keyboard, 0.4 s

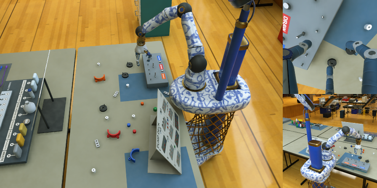R -18 1218 1497, 0 100 -1, -100 0 -8, 86, tips 0 -54 147, 42 24 147, -43 24 147. Base. Camera 2166, -1 73 69, 100 1 0

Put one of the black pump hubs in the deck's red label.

> a88 f46 s4 e28 x4 thumb 0 1 0 index 1 0 0 middle 0 1 0
